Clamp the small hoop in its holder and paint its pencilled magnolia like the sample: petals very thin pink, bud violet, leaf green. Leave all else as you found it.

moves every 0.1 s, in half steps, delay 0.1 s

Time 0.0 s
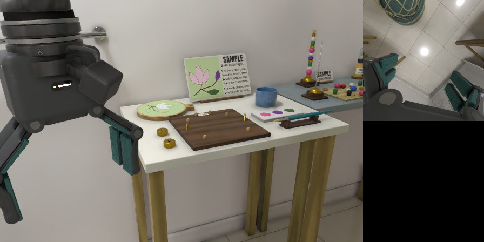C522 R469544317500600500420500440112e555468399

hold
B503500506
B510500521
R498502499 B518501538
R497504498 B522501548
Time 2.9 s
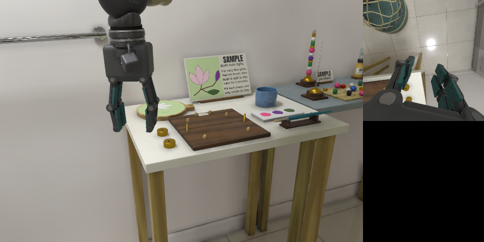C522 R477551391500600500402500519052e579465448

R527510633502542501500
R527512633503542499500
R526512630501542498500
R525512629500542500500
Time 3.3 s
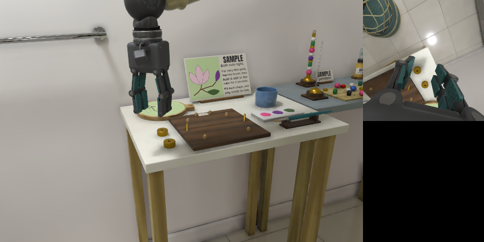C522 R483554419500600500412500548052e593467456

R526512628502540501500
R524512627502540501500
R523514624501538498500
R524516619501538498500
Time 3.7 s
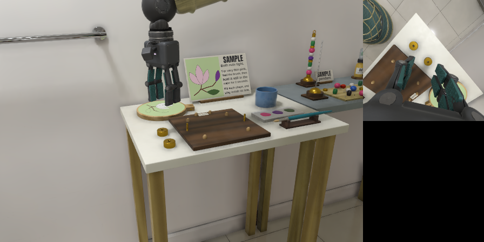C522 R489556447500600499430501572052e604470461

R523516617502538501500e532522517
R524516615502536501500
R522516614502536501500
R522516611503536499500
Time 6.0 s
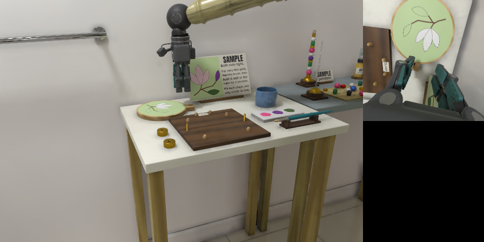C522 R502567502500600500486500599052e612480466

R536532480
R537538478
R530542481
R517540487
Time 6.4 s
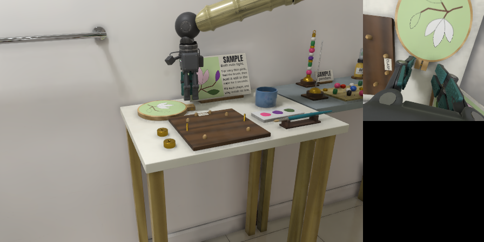C522 R508574499500600500486500599052e619481468

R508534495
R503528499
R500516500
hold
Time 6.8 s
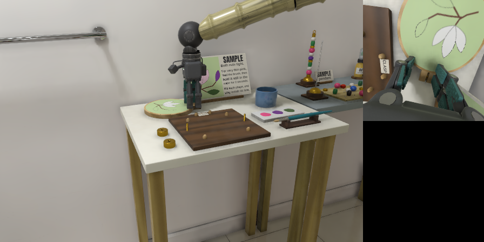C522 R509579498500600500486500599052e619484469

hold
R500492500
R503478502
R515462509
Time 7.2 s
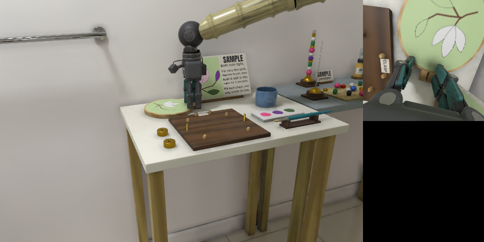C522 R509577499500600500486500599052e620483469

R527458517
R530470520
R525486517
R514496508
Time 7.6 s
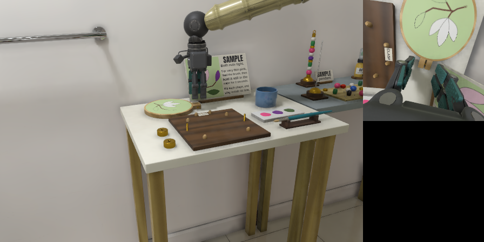C522 R515571502500600500487500599052e625480469

hold
hold
R500498500
hold
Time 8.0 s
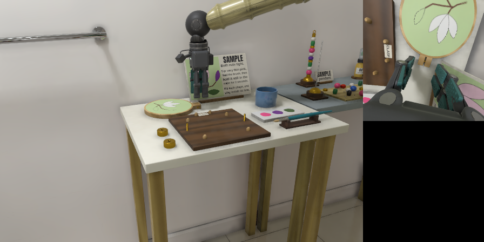C522 R516571503500600500486500599052e626480469

hold
hold
R500498500
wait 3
R499522497500500500494
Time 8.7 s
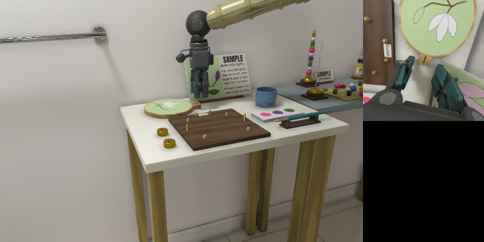C522 R516571503500600500486500599052e626480469

R499542497
R498548499
R500538500
R501520498
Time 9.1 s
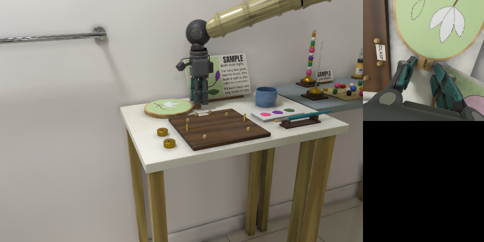C522 R516580503500600500486500599046e624484470

R499506497
hold
hold
R500498500500498500482
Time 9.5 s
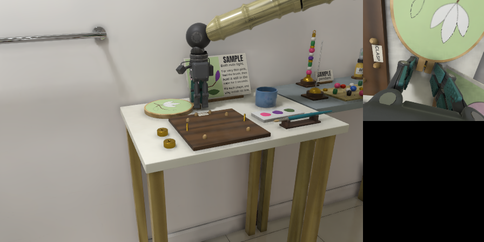C522 R516580503500600500486500599046e624484470

hold
R498498499
hold
hold
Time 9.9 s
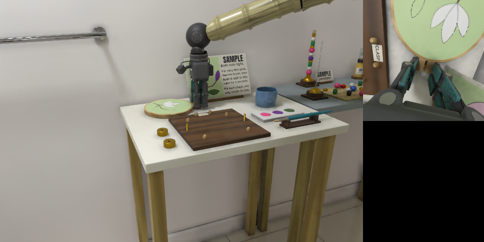C522 R515580503500600500486500599035e624484470

R500498500500500500492
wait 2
R500474500
R499450497500496500500
R498442487500478500500
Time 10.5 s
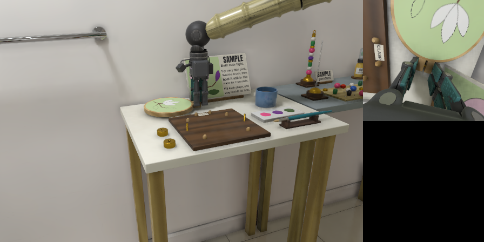C522 R515575503500600500485500599035e625482469

R500452477500460500500
R502472473500450500500
R501488475500446500500
R499496474500444500500
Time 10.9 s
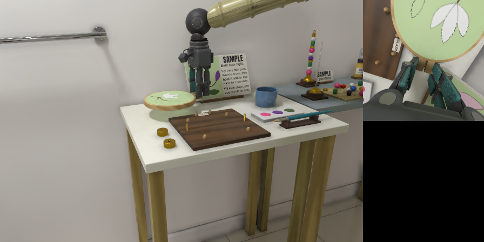C522 R516569497500600501447500585035e628479469

R499498471500446500500
R500498469498446499500e508508502
R500498472497444501500e510512503
R500500472499444502500e510510503
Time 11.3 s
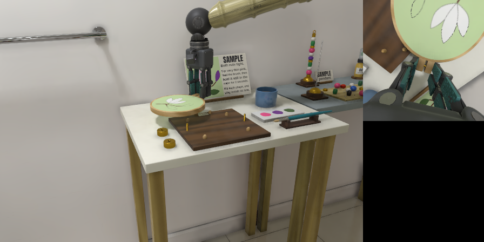C522 R516569491500600500417500556035e629480470

R500500472500446500500
R500500472500446500500
R499498471500444500500
R500498472498444499500
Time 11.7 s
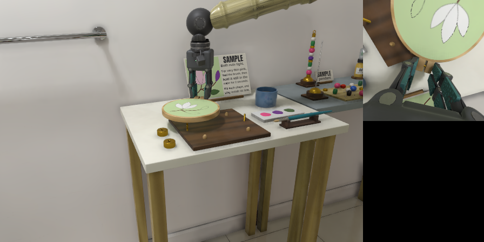C522 R516569485500600501402500518035e631481470

R500498472498446499500
R500500472497446501500
R500500472499448502500
R501500479500458500500
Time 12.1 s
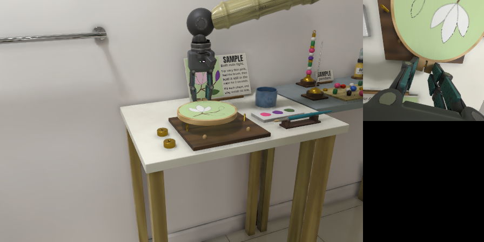C522 R516569480499600500402499479035e632481470

R499500483500470500500
R498498492498486499500
R499498497
R501498498500500500500
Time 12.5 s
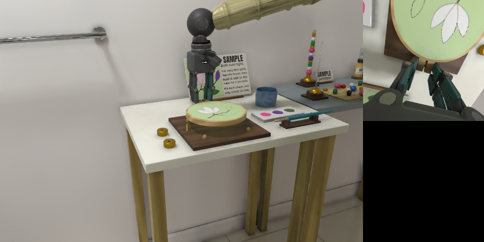C522 R516569479500600499405500469035e632481470

hold
hold
R498500499
R500504500500498500500
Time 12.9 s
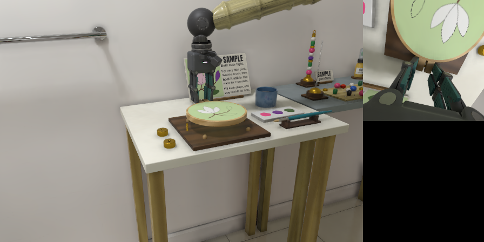C522 R516569478500600500405500469035e632481470

R504508498
R504510498500498500500
R501510498
R499510497
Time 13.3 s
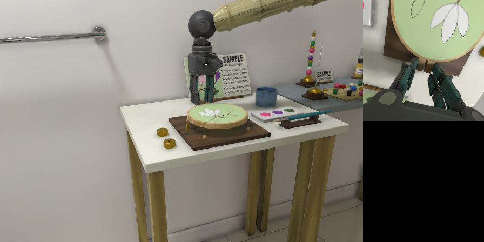C522 R516571478500600500405500468035e632482470

R501508498
R501508498
R500510500
R498510499
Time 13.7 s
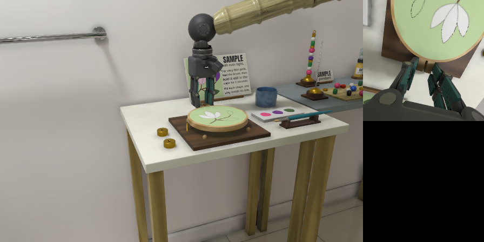C522 R517573478500600500405500468035e632483471

R498510499
R501510498
R501510498
R498510499
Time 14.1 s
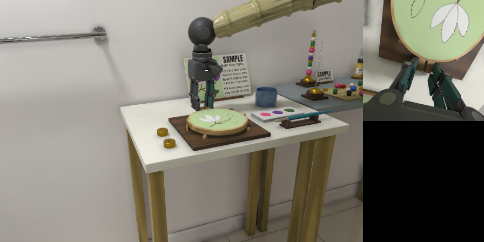C522 R517576478500600500405500468035e632484471

R498510499
R500510500
R501504498
hold
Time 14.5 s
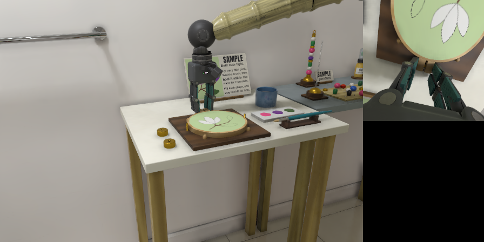C522 R516577478500600500405500468035e631485471

hold
R500500500
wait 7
R500500500500500500517
hold
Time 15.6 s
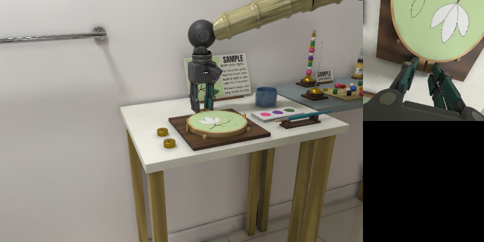C522 R516577478500600500405500468038e631485471

hold
hold
R499496497
R495482492
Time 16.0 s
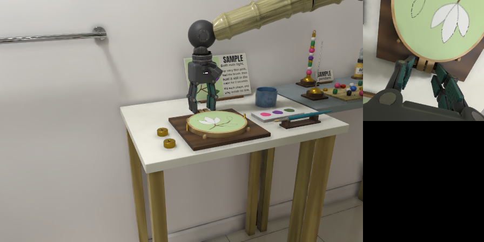C522 R516577478500600500405500468052e631485471

R489464487
R464462462
R435474433500498500500
R417490413
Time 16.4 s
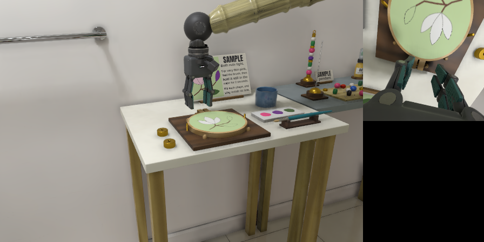C522 R509570470499600500405499467052e625481469

R411498407
R413498408500498500500
R417498413
R433498429
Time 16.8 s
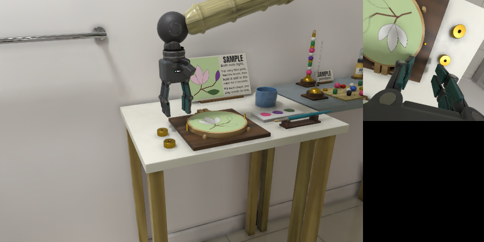C522 R491570451500600500406500466052e605480464

R452500448
R474500473
hold
R500500500
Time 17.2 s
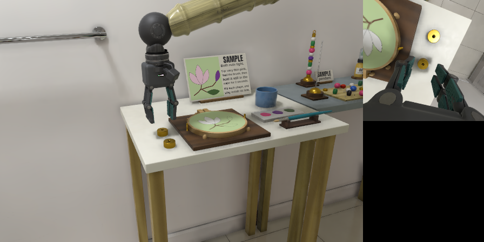C522 R484570444500600500406500466052e598479461

hold
hold
R502512501
R503528499e500524504
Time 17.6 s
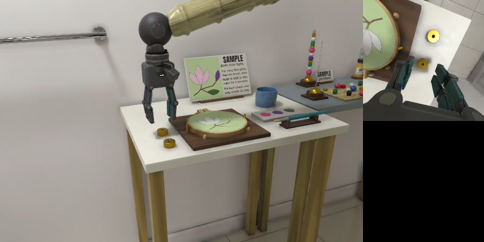C522 R484572444500600500406500466052e598480462

R503538499e498524503
R502538501e495520501
R500534500
R501530498
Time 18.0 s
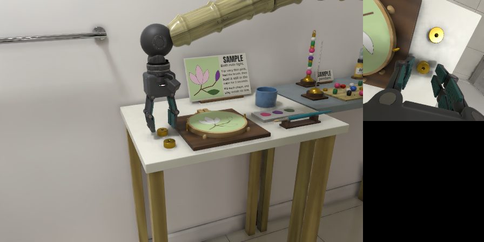C522 R484580444500600500406500466052e597485462

R500518500
R500506500
hold
hold
